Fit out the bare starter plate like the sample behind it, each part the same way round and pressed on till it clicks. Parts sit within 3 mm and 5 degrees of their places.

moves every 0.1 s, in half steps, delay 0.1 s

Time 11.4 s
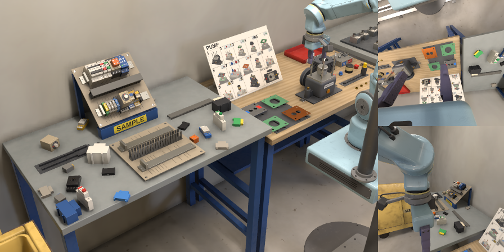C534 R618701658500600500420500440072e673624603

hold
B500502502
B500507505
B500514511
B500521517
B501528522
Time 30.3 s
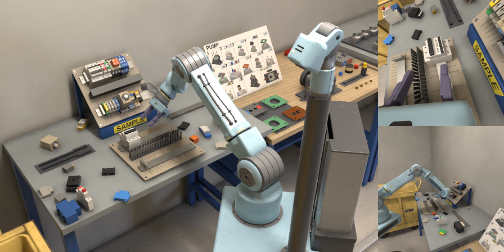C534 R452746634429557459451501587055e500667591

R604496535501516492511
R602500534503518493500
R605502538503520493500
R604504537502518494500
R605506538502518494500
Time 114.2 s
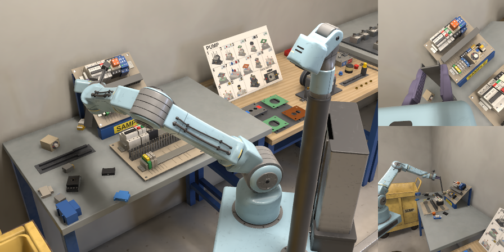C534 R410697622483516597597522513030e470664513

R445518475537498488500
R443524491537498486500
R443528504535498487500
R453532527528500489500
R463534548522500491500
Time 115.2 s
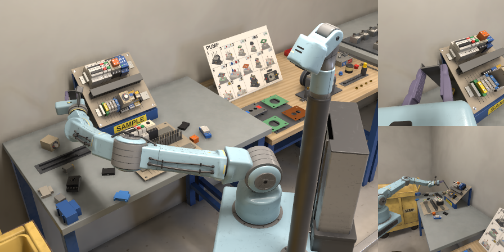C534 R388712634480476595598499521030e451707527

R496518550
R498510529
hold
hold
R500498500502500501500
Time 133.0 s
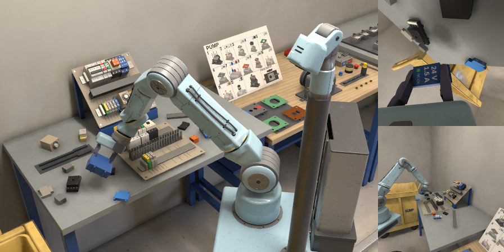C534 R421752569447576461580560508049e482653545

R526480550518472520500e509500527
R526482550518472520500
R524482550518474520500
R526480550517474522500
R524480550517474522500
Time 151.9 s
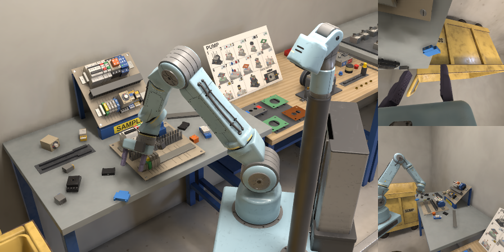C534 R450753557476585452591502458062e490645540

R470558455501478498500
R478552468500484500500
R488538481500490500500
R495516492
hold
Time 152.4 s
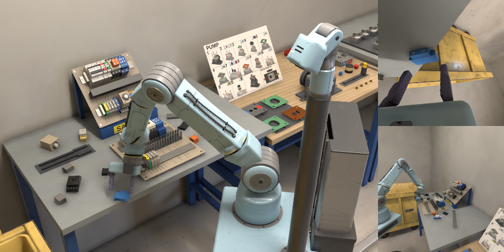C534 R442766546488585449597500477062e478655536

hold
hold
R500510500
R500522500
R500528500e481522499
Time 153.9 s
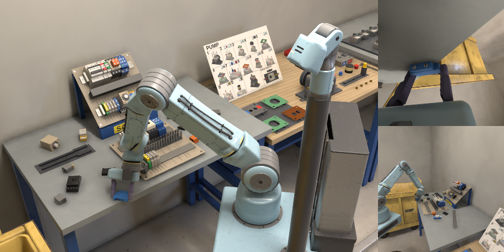C534 R441772546487585449597501477051e474659537

R500502500499500497490
R500498500500500500490
R501476503501496503500
R504448506502492505500
R508426514503486514500
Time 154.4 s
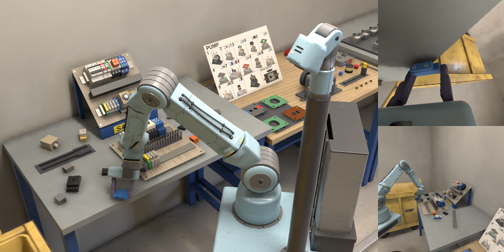C534 R441769546487585449598502479050e475658537

R509422521502480522500
R511434528503476525500
R511452528505474526500
R510468525505474526500
R512478526505474526500
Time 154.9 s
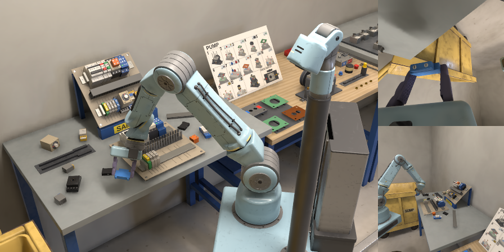C534 R444752552480584449597523499050e488647538

R511484528507476526500
R511488528507476526500
R511492528507476526500
R510494525507476526500
R512494526509476527500
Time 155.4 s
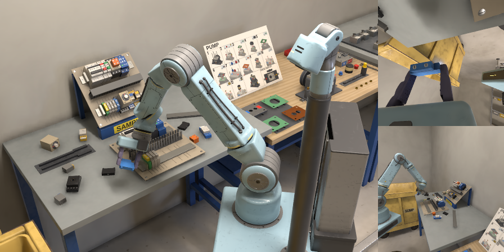C534 R447748560472581448586545524050e492644543

R512494526512476526500
R511496528512476526500
R511496528510476525500
R509496527510476525500
R510496525512476526500
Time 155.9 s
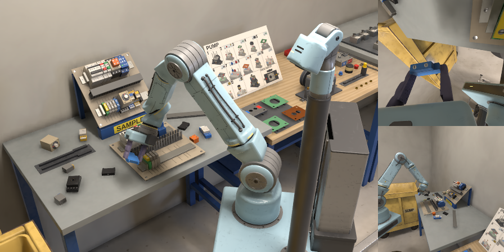C534 R450747567464578448565560546050e495643549

R512496526514478526500
R512494526512478526500
R511494528512478526500
R511496528514478526500
R510496525514478526500
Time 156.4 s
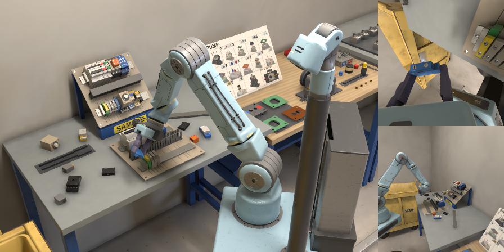C534 R453745575456574449534567566050e498644555

R512494526516478525500
R511494528516480525500
R511494528515480527500
R511496528516480525500
R511494528516480525500
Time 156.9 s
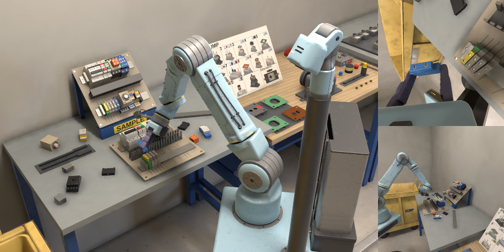C534 R456744582449569449503561580050e501644561

R512494526516480525500
R511494528518480526500
R509496527518480526500e502508518
R512496526518480526500
R511500528518482526500
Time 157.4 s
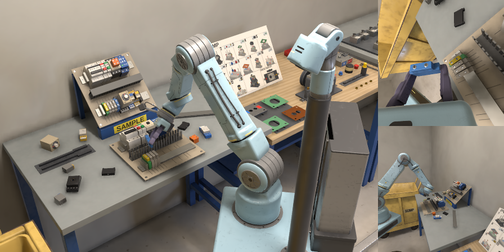C534 R459743589443564449476546585050e502645565

R511502528519482524500
R511506528521482525500
R512512526520482527500
R512524526520484527500
R509538527521484525500
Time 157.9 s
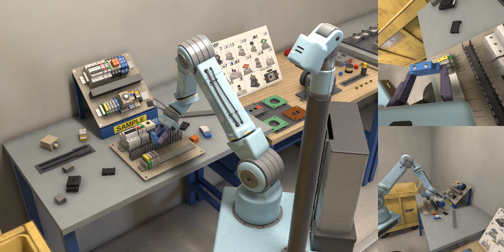C534 R462745596436558450453522585050e503649572

R510558525519486522500
R509570521516488519500
R502568511510492512500
R497554503506496507500
R496530499
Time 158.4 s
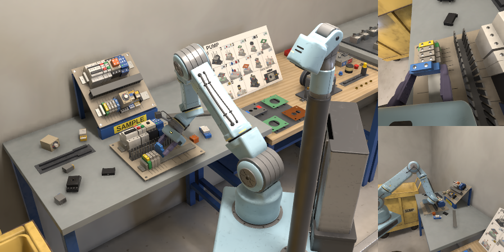C534 R464761601432554450442501581050e499661584

R498510499
hold
hold
R495504496
R489508494
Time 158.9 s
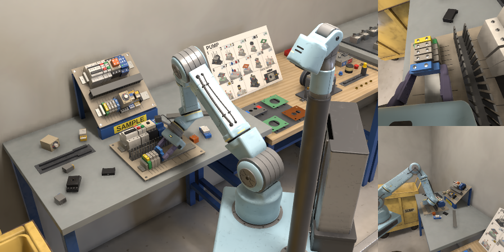C534 R463763601432554451441500581050e498664586

R489512494
R496512499
R498512499
R496516500502500501500
R492522499
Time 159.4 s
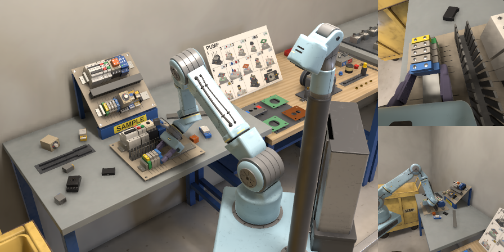C534 R462766600432554450441501581050e496666587

R491528496
R491530496
R490528498
R494514500
R499502504
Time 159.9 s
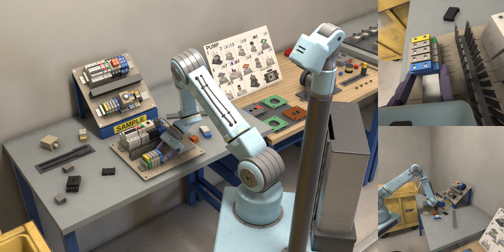C534 R462766600432552449441501581050e496667588

R499500504
hold
hold
R499498504
R499496504
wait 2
R499496504503500499511
hold
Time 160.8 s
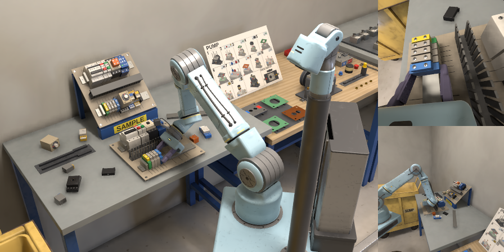C534 R462766600432553450441500581050e496666587

hold
hold
R504488506
R512468513
R502456511500502494500
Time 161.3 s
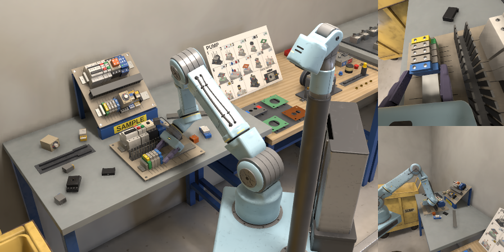C534 R462765601432554450441500581062e497665586

R475458499502506484500
R444466483505508474500
R425480472506510466500e453470414
R415492466507514464500
R412500462509514465500
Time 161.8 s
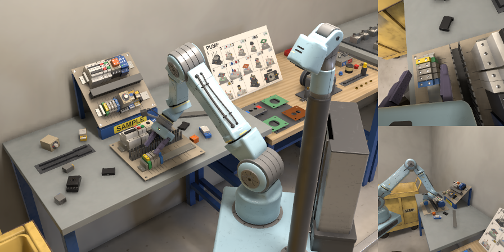C534 R453755599441567456446507584062e494656572

R413504465511514466503
R413510465510516467500
R413514465510518467500
R413516465512518468500
R413516465512518468500
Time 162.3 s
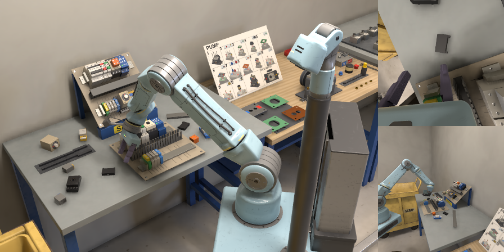C534 R429757589460587471463514592065e480657551

R415516466514518469500
R416516468514518469500e441562435
R418516469515518471500e443570442
R423514471514518473500e450572456
R429512473514518475500
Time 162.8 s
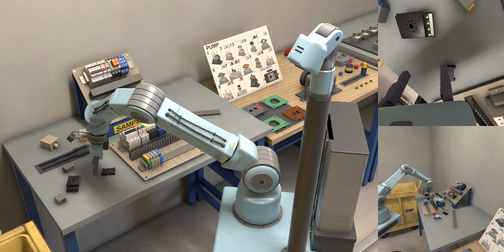C534 R405761579483598488482509598065e464672534

R435512475514516480500
R446510479513512483500
R464506487509508488500
R482504496
R496500499500502500500
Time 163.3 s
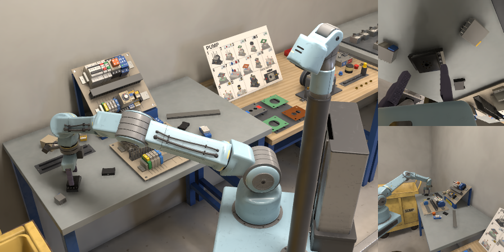C534 R390763573500600501495499600065e456689529

hold
hold
R500510500
R499520502500502500500
R499526502
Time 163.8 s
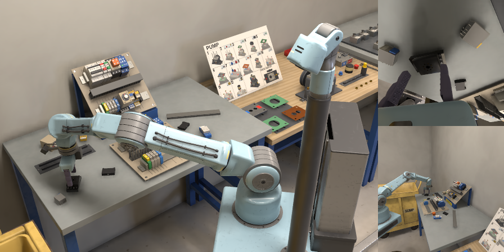C534 R389764573500600501496499600065e455690530

R500526500
R500516496
R500506494
hold
hold
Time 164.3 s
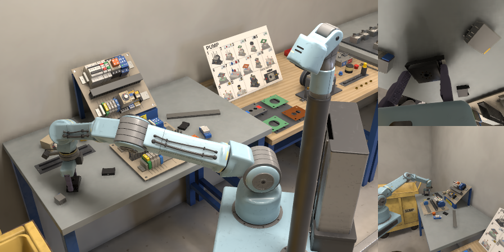C534 R389769572500600501496499600065e454693529

hold
R500500500500500500460
R500500500500500500460
R500500500500500500460
R500500500500500500460
R500500500500500500490
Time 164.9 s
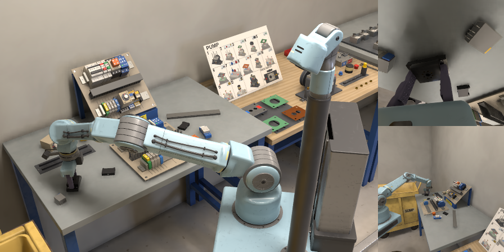C534 R389769572500600501496499600050e454693529

R500500500500500500490
R504490501500504500490
R509472504500510500500
R522462504500518500500
R536468507500528500500
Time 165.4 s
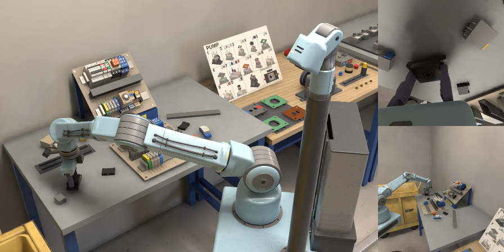C534 R390766573500600501500499600049e455691529

R543476510500536500500
R543478512500536500500
R545478511500536500500
R545480511500536500500
R543482510501536498500
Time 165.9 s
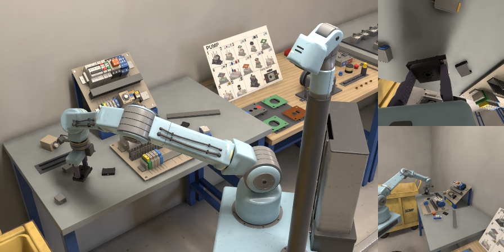C534 R401759575500600501531499595049e459680524

R544484513501538498500
R543486510500536500500
R543484510500536500500
R545486511498536499500
R543488512500536500500
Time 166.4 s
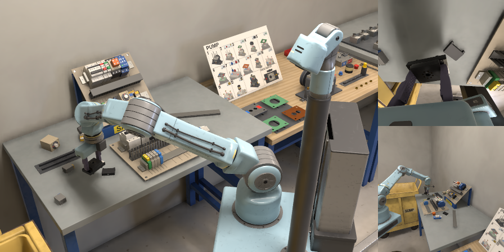C534 R413755578500600501561499579049e464673521

R543488512500536500500
R543488510500536500500
R545488511500536500500
R545488511500538500500
R543488510500536500500
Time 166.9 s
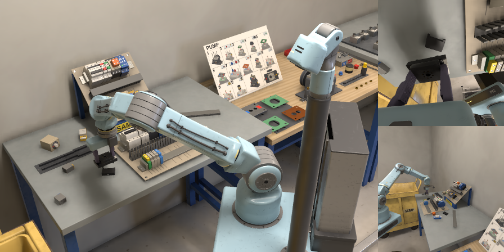C534 R425751582500600501585499553049e467667519

R543490512500536500500
R545490511500536500500
R545488511500536500500
R545488511501536498500
R543488512501536498500
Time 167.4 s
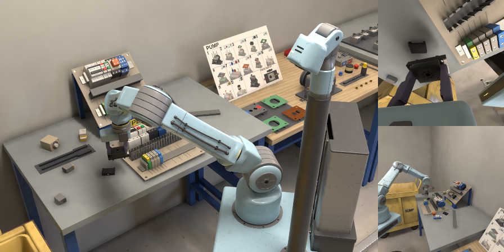C534 R437748585500600501598500521049e471662518

R543488512500536500500
R543488512500536500500
R543490510500536500500
R543490510500536500500
R545488511500538500500
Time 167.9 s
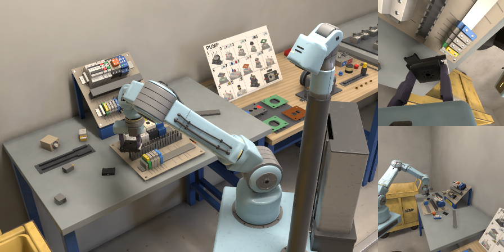C534 R449745588500600501599500487049e474659518

R544488513500536500500
R543490512500536500500e504496500
R543492510500536500500
R543496510500536500500
R544502513500536500500
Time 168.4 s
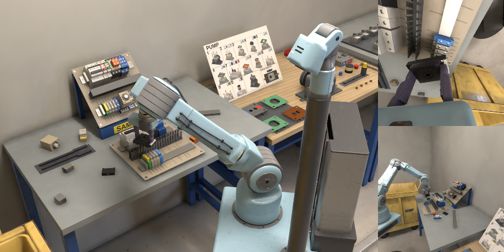C534 R462742592500600501587501450049e477656518

R544514513500536500500
R543530512500536500500
R539548510500534500500
R535566509501530498500
R524570505501522498500
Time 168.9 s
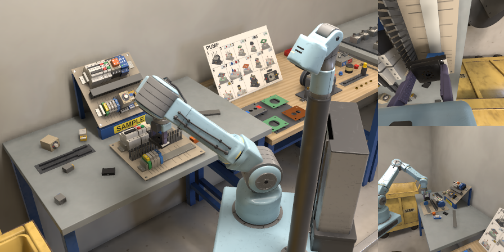C534 R474750595500600501566501425049e473660524

R509564499500512500500
R501544496500506500500
hold
R500502500
hold
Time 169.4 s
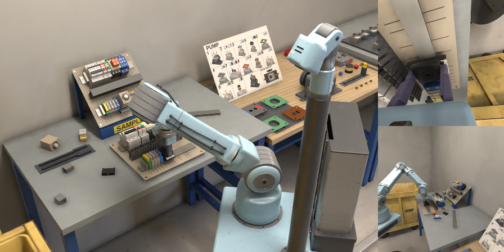C534 R476762595501600501559500419049e469665527

hold
R498504499499500502500
R497508497499500504500
R497512497
R498512499e491512501
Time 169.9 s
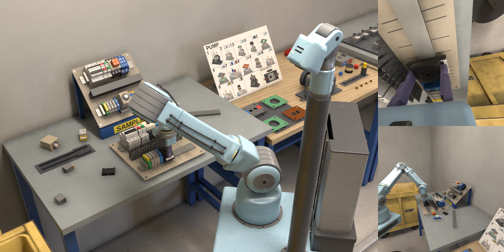C534 R475764595499600500559501419049e469665528

R500516500
R500520500
R500532500
R502542501500502500500
R502544501
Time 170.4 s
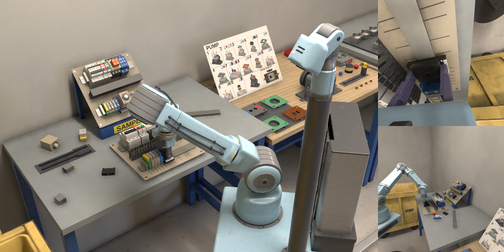C534 R475765594499600501559501419049e467667528

R502542501
R502522501
R502504501
R502500501
hold
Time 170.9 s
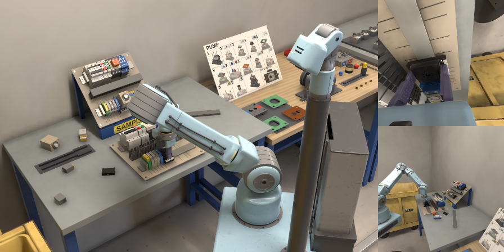C534 R475765594499600501559501419049e468666528

hold
R502498501
R502496501
hold
hold
R502496501502502501511
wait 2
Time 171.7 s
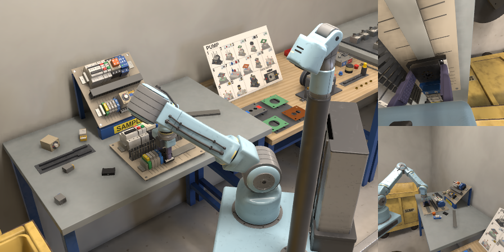C534 R475765594499600501559501419052e468666528

R500500500500500500500
R502490501
R506470500
R522460515500504500500
R543466544500510500500e513486535
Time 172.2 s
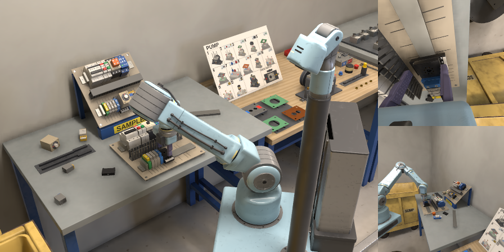C534 R476760595499600501559501419060e470664527

R559476569500512500500e508498563
R567484577500512500500e510502576
R571488578500514500490e512506581
R568492579501514498500
R568498579501514498500
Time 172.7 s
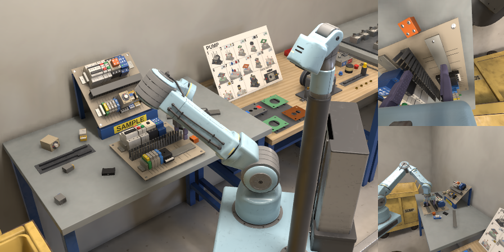C534 R493755614500600501548501412057e473662543

R567504577500514500500
R562514568500512500500
R555526564501512498500
R546532554501510498500
R539532545500508500500
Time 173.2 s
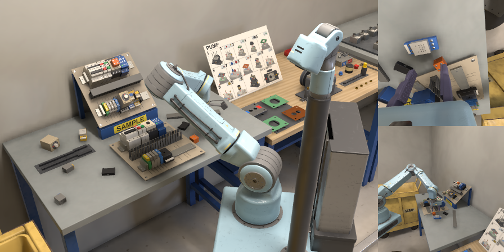C534 R510758633501600501537500407050e478668565

R525524529502504501500
hold
hold
hold
hold
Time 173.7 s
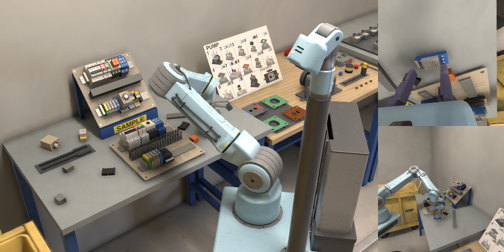C534 R514762638501600501535501406050e480672574

R500510500
R502520501
R502526501
R500526500e491520507
R499518502
R499506504
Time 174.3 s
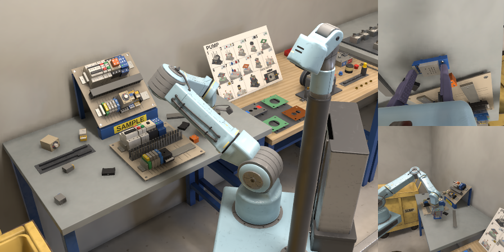C534 R514767638501600501535501406050e478675576

R499500504
hold
hold
R500500500500500500460
R500500500500500500460
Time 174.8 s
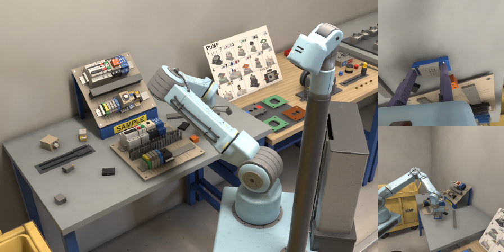C534 R514768639501600501535501406050e478676576

R500500500500500500460
R500500500500500500460
hold
hold
R500498500
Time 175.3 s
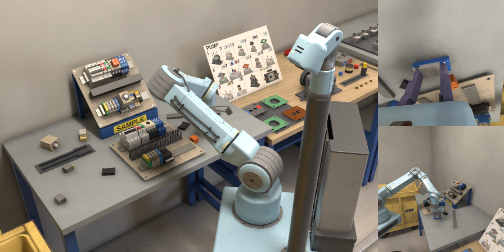C534 R514768639501600501535501406035e478676576

R498478499500494500500
R495458496500486500500
R490456492500474500500
R487462489500466500500
R487468489501464498500
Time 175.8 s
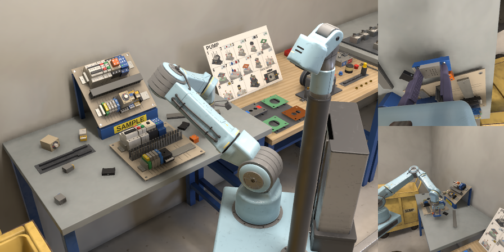C534 R513761638501600501545501411035e479672573

R487470489500462500500
R486474491500462500500
R486476491500462500500
R485482488500464500500
R485486488500464500500e496490481
